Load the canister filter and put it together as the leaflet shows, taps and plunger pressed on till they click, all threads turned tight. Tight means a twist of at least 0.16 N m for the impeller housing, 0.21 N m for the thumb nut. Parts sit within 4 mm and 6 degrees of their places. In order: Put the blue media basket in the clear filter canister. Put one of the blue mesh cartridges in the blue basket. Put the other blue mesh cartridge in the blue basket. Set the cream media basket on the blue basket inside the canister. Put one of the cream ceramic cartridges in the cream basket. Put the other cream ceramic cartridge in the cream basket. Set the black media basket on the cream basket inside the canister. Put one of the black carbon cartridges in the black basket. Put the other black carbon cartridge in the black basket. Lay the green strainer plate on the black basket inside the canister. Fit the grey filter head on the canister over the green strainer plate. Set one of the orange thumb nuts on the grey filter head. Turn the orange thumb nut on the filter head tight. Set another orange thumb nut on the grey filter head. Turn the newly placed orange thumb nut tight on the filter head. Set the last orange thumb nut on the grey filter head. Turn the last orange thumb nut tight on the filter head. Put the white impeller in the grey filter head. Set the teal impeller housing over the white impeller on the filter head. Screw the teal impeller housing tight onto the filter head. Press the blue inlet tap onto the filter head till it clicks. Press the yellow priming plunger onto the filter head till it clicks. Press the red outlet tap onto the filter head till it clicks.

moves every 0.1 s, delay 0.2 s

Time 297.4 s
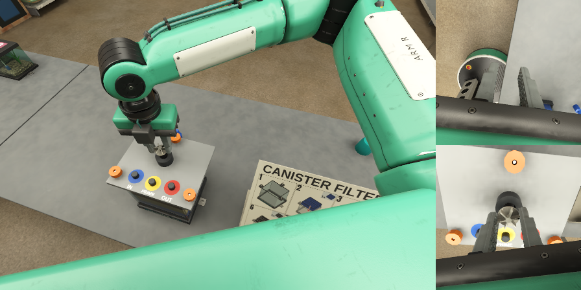C555 R464601320500600500600500495029e552536349 L359581298500600500531500595028e337553212

R501499499
R501504499
R501512499
R501513499
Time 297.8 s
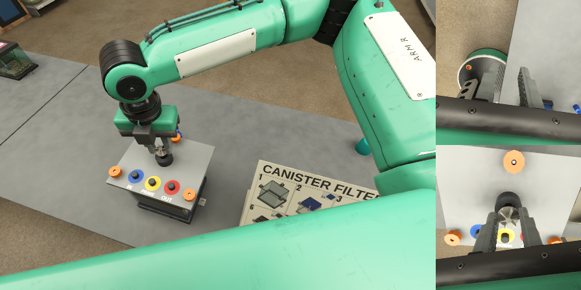C555 R465601320500600500600500495029e552536349 L359581298500600500531500595028e337553212

R501507499
hold
hold
R502499499501500500513
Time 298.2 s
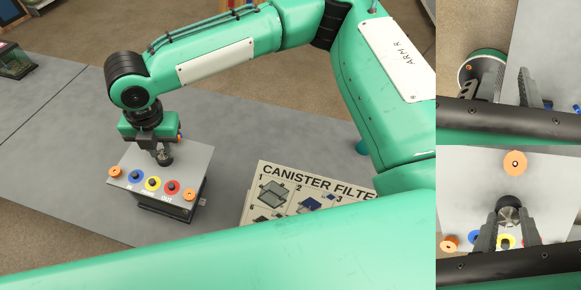C555 R464605320500600500600500495029e552539349 L359581298500600500531500595028e337553211

hold
R501499499
hold
hold
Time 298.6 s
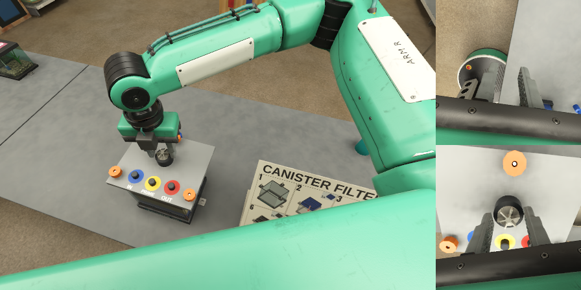C555 R465605320500600501600500495042e552538349 L359581298500600500531500595028e337553212

hold
R509486501500500501532
R520475504
R539476508500499500500
R556484510499498500500
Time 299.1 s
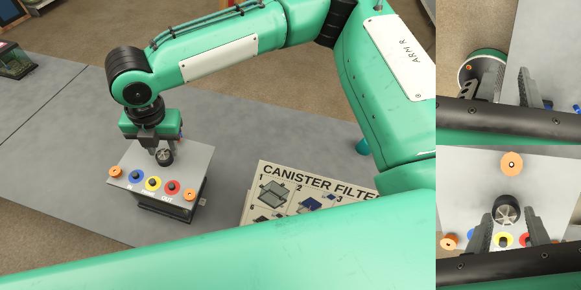C555 R467601320500600501600500495054e553537349 L359581298500600500531500595028e338553211

R565492513499497500500e568497492
R565499513500497500500
R564503512500497499500
R564506512500497499500
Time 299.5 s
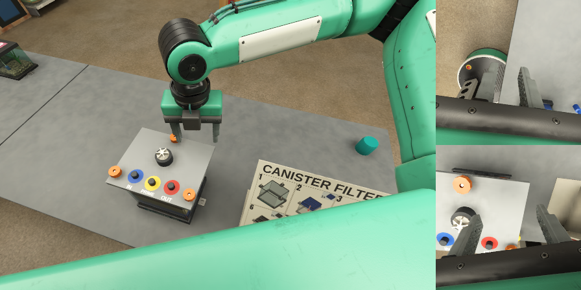C555 R490596325499600500600501498074e576534347 L359580298500600500531500595028e337552212

R565508513
R564509513500498500500e566512466
R564510513499497500500e564511460
R564511513499497499500
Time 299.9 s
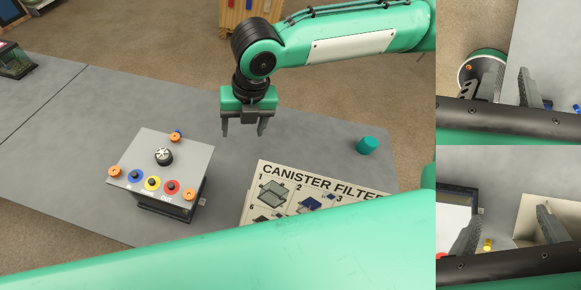C555 R517598331499600501600501502074e606538338 L358580298500600500531500595028e337553212

R563512513500497499500
R564513513
R564514513500498500500
R563515512500497500500
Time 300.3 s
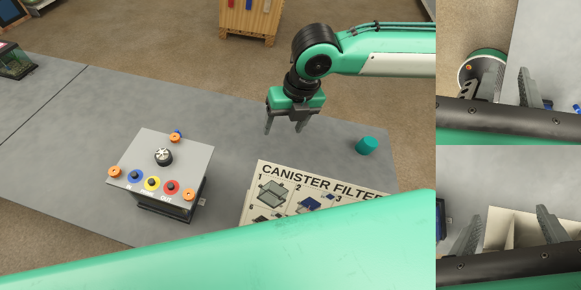C555 R544604336499600500600501506074e632544318 L358581298500600500531500595028e337553211

R562515513501497500500
R561515513501497499500
R561516513500498499500
R562518513500498500500
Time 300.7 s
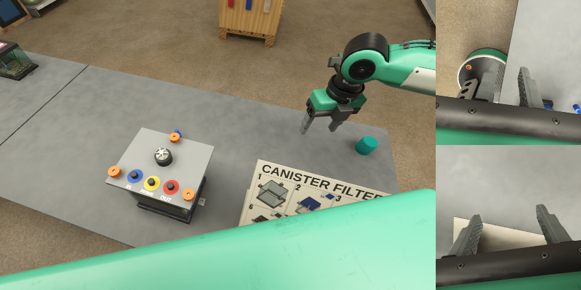C555 R571610342499600500599501510074e648551294 L358580298500600500531500595028e337553212

R562518513500497500500
R561518513
R560519513501498499500
R560521513501497499500
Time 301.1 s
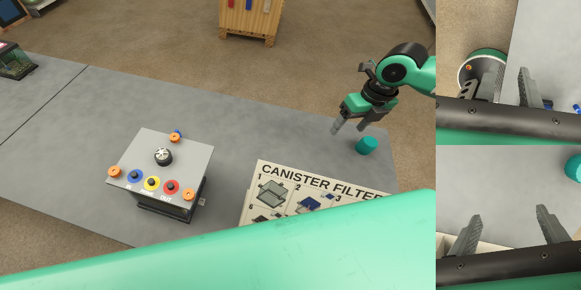C555 R597618348499600500599501514074e655554277 L358580299500600500531500595028e337553212

R559523513500497500500
R556524512500498500500
R543523509501498499500
R530520506
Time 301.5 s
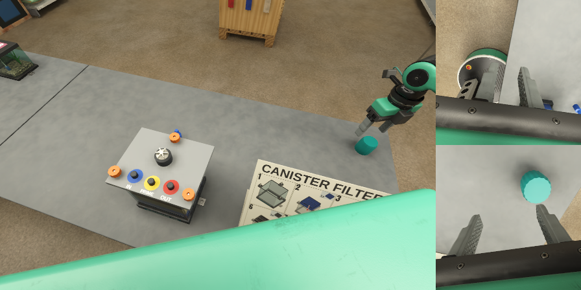C555 R623628353499600500598501517074e657554269 L358581299500600500531500595028e337553212

R514512503
hold
hold
R499498499500500500500
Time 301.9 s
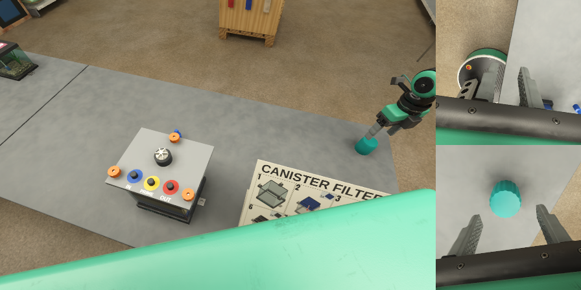C555 R634635355500600500598500519074e657554269 L358580299500600500531500595028e336553212

hold
R500501499
R498510500
R496520501
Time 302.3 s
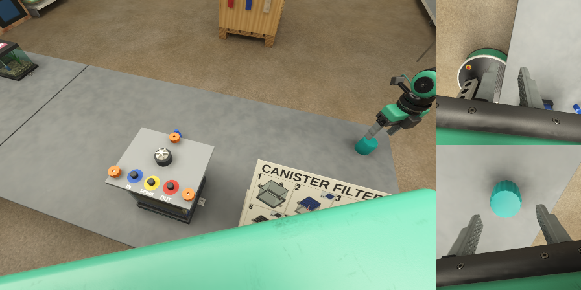C555 R634635355500600500598500519074e657554269 L358581299500600500531500595028e337553212

R497525500
R498526499
R500523499
R500519499
